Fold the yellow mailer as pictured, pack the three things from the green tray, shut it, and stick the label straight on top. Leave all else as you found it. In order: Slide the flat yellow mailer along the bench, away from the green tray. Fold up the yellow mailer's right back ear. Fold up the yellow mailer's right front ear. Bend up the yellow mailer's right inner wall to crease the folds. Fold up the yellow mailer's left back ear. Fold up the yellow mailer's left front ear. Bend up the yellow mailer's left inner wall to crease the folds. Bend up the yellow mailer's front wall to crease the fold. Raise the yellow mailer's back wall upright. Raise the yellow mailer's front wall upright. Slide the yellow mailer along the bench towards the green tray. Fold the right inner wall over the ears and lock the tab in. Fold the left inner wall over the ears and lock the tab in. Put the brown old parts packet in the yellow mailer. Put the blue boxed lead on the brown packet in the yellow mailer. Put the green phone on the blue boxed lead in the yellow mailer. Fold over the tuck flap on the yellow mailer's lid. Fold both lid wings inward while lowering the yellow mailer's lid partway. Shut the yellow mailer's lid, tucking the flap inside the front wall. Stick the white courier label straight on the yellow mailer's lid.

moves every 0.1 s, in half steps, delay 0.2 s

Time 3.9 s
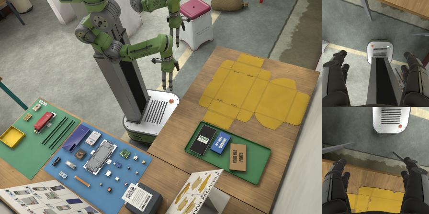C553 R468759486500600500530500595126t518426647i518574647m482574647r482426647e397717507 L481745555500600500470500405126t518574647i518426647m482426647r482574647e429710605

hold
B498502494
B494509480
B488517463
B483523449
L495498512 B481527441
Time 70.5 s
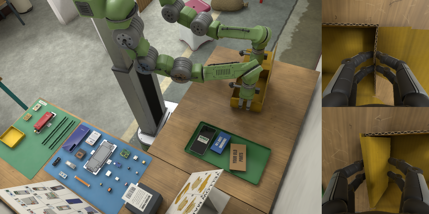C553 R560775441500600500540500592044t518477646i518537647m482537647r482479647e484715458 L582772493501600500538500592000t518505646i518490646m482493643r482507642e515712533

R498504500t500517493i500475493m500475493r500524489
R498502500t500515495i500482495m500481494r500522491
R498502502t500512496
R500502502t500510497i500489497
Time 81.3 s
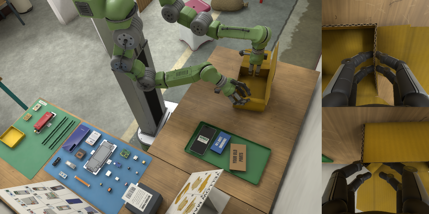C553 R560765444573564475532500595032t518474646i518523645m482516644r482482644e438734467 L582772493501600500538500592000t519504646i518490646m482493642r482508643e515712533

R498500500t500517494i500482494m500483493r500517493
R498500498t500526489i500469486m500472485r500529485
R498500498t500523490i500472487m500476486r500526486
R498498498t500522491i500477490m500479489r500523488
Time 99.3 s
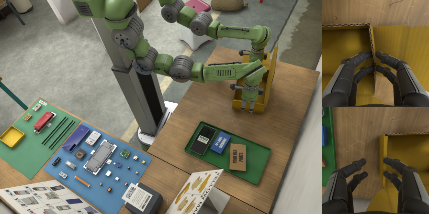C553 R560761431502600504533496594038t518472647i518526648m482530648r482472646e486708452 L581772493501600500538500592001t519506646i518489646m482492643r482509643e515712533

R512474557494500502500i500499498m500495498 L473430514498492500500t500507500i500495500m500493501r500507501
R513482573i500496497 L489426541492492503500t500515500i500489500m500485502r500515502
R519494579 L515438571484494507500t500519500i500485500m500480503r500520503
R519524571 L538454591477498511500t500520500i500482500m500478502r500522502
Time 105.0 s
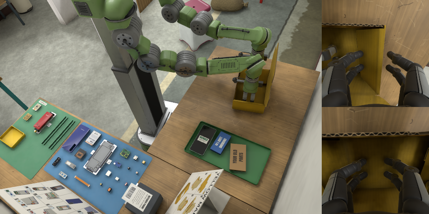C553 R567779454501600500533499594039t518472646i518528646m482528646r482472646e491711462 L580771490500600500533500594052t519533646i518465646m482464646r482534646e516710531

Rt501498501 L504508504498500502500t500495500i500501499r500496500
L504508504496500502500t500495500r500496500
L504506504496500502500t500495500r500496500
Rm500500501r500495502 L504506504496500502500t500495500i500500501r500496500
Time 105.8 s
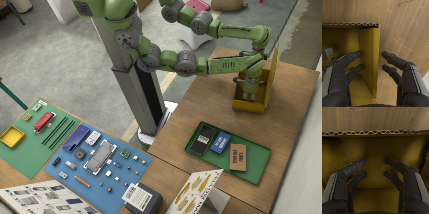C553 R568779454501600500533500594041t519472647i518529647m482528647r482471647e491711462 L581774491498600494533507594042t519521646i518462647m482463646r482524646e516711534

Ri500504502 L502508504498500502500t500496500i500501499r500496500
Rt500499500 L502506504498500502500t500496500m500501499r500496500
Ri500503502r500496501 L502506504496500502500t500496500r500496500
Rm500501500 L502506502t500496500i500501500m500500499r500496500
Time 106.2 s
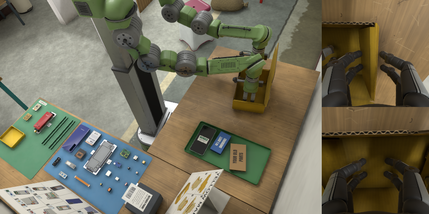C553 R568779454501600500533500594041t519472647i518529647m482528647r482471647e491711462 L581775492497600491533510594038t519515646i518462647m482462647r482519646e516712535

L502506502496500500500t500496500i500500501r500496500
L504508504t500496500r500496500
L502508504498500502500t500496500r500496500
Rt499499500i500502501m500501499r500497501 L502504502t500496500i500500499m500500501r500496500
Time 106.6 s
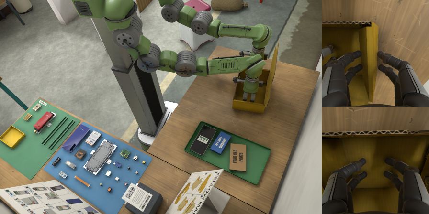C553 R568779454501600500533499594041t519472647i518529647m482528647r482471647e491711462 L581776492496599487533513594034t519510646i518460647m482461646r482515646e516713536

Lt500496500r500496500
Rr500497502 Lr500496500
Rr500497501 Lt500501500m500501500r500496500
Rt500503500i500495500m500495500r500505500 L500502498504500498500i500500501m500500499r500496501
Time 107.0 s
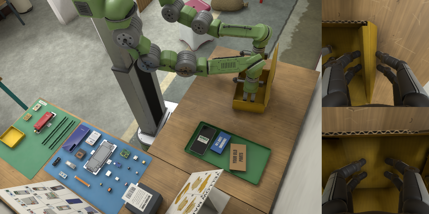C553 R568779454501600500533499594042t518471646i518529646m482529646r482471646e491711462 L582776493495599487533514593032t519506647i518459646m482459647r482510646e517713536

Rt500507499i500489498m500489498r500511498 L500506498512498495500r500496501
Rt500510497i500484496m500486496r500515496 L500508498520498493500t500494497i500509499m500509499r500493496
Rt500509498i500486497m500490497r500512497 L498510496525500492500t500486494i500522497m500521498r500484491
Rt501505500i500495500m500499500r500502500 L498508496525500492500t500481490i500531493m500530494r500476484
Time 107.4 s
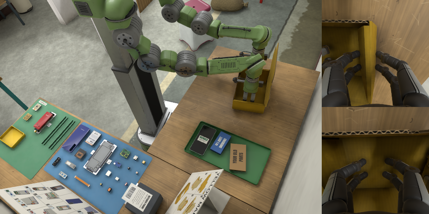C553 R567779454501600500533500594038t518473646i518527646m482522645r482477645e491711462 L582777493498600493532508594034t519507647i518458647m482458646r482506647e516713535

Rt500497502i500510503m500511503r500489503 L498508496525500492500i500525495
Rt501495503i500512503m500512503r500488503 L498510496525500492500i500521495m500521495
Ri500514503m500510503r500489503 L498512498525500492500i500518497m500518497
Rt501496503i500513503m500509503r500491502 L498512496522500493500i500514498m500514498
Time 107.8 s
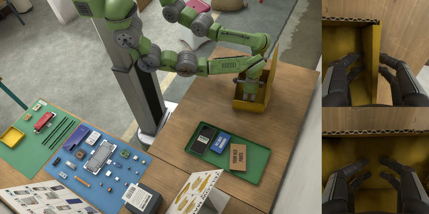C553 R567780453500600499533501594028t518474645i518519644m482520644r482480645e491711462 L582778493504599511532488594017t519503645i518470645m482470644r482503645e516712530

Ri500512503m500508502r500492502
Rm500508502 Li500507499r500484491
Ri500510502m500508501r500495501 L496508494
Ri500510502m500507502r500495501
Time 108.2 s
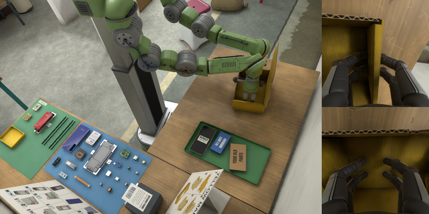C553 R568779454500600499533501595038t519472647i518526646m482526646r482472646e491711462 L582778494508597523532476592005t519499643i518477644m482477644r482499642e517710526

Rt500497501 L498506494t500493497i500505499m500505499r500491495
Ri500509502 L500504494t500499500i500501500m500501500r500498499
Ri500509502 L502502496t500501500i500499500m500499500r500501500
Rr500497501 Lt500501499i500498500m500498500r500501499
Lt500501499i500498500m500498500r500501499
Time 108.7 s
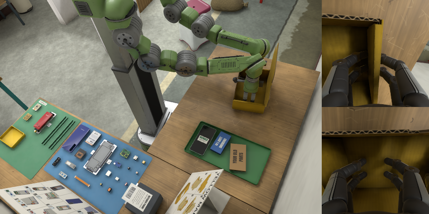C553 R568779454501600499533500594039t519472647i518528646m482528647r482471647e491711462 L582778494508597523532476592006t519499644i518477644m482477644r482499643e517710526

Lt500502499i500497500m500497500r500502499
Lt500510501i500494501m500494501r500510501
Rt500496501i500508502 Lt500518503i500494502m500495502r500518503
Rr500497501 Li500494502m500496502
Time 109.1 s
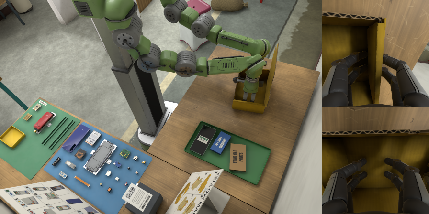C553 R568779454501600500533500594039t519473647i518529646m482529647r482471647e491711462 L582778493508597523532476592012t519502643i518475644m482475644r482502643e517710526

Li500493502m500496502r500509502
Rm500504501 Li500493502m500495502r500503501
Rt500495501 Li500492502m500495502r500501501
Li500492502m500494502
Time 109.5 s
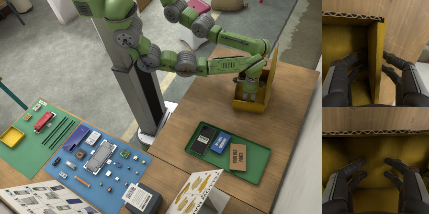C553 R568779454501600500533500594039t519473647i518529646m482529647r482471647e491711462 L583778493508597523532476592032t519519646i518471645m482471645r482519645e517710526

Rr500498501 Li500492502
Ri500508502 Li500492501m500494501
Li500491501m500494501
Lm500493501
Rm500504501
Rt500495501
Ri500507503 Li500491501
Rr500499501 Lm500493501
hold
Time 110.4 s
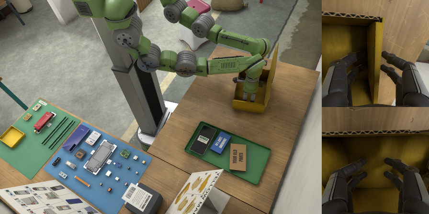C553 R568779454501600500533499594040t518471647i518528647m482529647r482471647e491711462 L583777494508597522532476592037t519520646i518467646m482468647r482520646e517710526

Li500492502
Ri500508502m500503500r500500501 Li500492502
Rm500502500
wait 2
Rm500500501r500501501 Lm500495501
hold
Rm500499500
Lm500496501
Rt500497501m500498500 L498508498498498500500t500507500i500484500m500488500r500507500
Rr500502501 L494502494482500507500t500508500i500481500m500486500r500508500
L493492492465500512500i500481499m500486499
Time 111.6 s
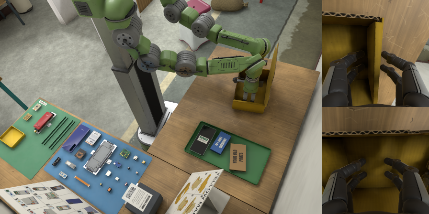C553 R568779454501600500533499594040t518471647i518528647m482530647r482471647e491711462 L583777494508597522532477592037t519520646i518467647m482467647r482520646e517710526

Ri500508502m500497500 L494464494469500510500i500488499m500496500
Ri500508502 L498436498482500507500i500505500m500505500
Rm500496500r500502501 L502422502492500503500i500512500m500509500
L503424508i500514500m500509500
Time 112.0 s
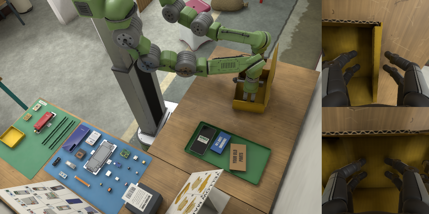C553 R568779454501600500533500594040t519472647i518528647m482530647r482471647e491711462 L581774492502600504532496594063t519528646i518449646m482454647r482527646e516710531

Rm500495500 L509454521500500502500i500510500m500507500
Rm500495499 L512488533i500507500m500506500
Rr500502501 L508504525i500506500m500506500
Li500505500m500505500
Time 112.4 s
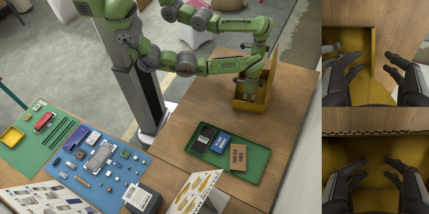C553 R568779454501600500533500594040t519472647i518528647m482528647r482471647e491711462 L582759495500600500532500595049t519528646i518463647m482464647r482528646e517705534

Rt499497501m500501500 Li500505500m500505500
Rm500503501 Li500505500
Rr500503501
Rm500502500r500502500 L502506504
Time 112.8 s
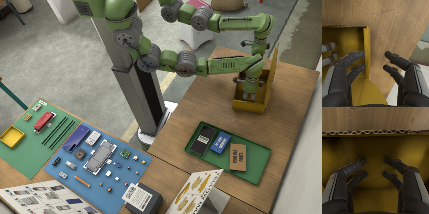C553 R568779454501600500533500594040t518472647i518528647m482525646r482472647e491711462 L583760497500600500533500595044t519528646i518468647m482470647r482528646e517705535

Ri500507502r500502500 L503510508
Rt500497500 L503514508
L502518504
L500520502
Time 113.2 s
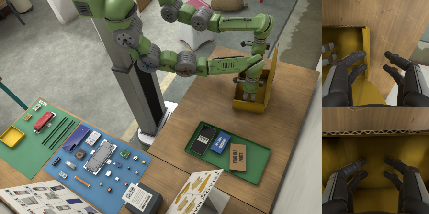C553 R568779454501600500533500594041t518472647i518529647m482528647r482472647e491711462 L583761498500600500532500595041t519528646i518472647m482472647r482528646e517706535

Ri500506502 L500526502
L500532502
L500538504
Rt501498501 L502538506m500497502
